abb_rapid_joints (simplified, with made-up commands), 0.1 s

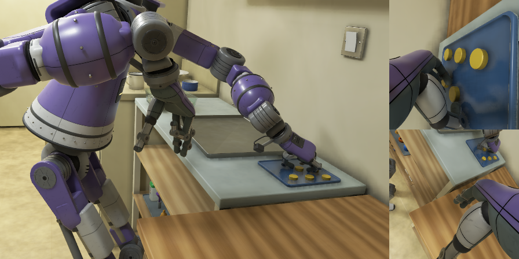R joints 139 118 -107 133 99 -88 -37, 236 -382 178, -15 -21 -97, 56 79 -26, 96, tips 15 -12 123, 23 106 124, 6 106 125, -10 40 66. L joints 90 8 -102 73 23 -78 56, 589 31 4, 17 55 -82, -96 29 -1, 21, tips 16 -22 106, 17 -72 107, 6 -44 74, -10 -40 66. Torso joints 477. Base. Camera 360 -1107 441, -8 95 -29, 99 11 7
T_ROB_R: MoveAbsJ [139.3,118.5,-107.3,132.9,99.2,-88.1,-37.0], v10, fine, tool0;
T_ROB_R: g_MoveTo 96.0;
T_ROB_R: Set_thumb [15.1,-12.2,123.0];
T_ROB_R: Set_index [23.3,105.6,124.3];
T_ROB_R: Set_middle [5.9,106.1,125.3];
T_ROB_R: Set_ring [-10.0,40.2,66.3];
T_ROB_L: MoveAbsJ [90.1,8.2,-102.0,73.2,23.3,-77.8,55.9], v10, fine, tool0;
T_ROB_L: g_MoveTo 20.8;
T_ROB_L: Set_thumb [16.1,-21.8,105.9];
T_ROB_L: Set_index [16.7,-71.5,107.1];
T_ROB_L: Set_middle [6.3,-43.6,73.9];
T_ROB_L: Set_ring [-9.8,-40.2,65.8];
Set_torso [477.3];
Set_base [0.0,0.0,0.0];

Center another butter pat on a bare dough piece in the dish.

T_ROB_R: MoveAbsJ [139.4,118.4,-107.3,132.9,99.3,-88.1,-37.0], v10, fine, tool0;
T_ROB_R: Set_thumb [14.9,-11.9,123.1];
T_ROB_R: Set_index [22.6,105.6,124.3];
T_ROB_R: Set_middle [5.4,106.2,125.3];
T_ROB_R: Set_ring [-10.0,40.2,66.2];
T_ROB_L: MoveAbsJ [90.0,8.2,-102.1,73.1,23.5,-77.6,55.7], v40, fine, tool0;
T_ROB_L: g_MoveTo 16.0;
T_ROB_L: Set_thumb [17.1,-25.8,106.9];
T_ROB_L: Set_index [16.8,-67.5,108.0];
T_ROB_L: Set_middle [6.4,-43.9,73.2];
T_ROB_L: Set_ring [-9.8,-40.0,65.7];
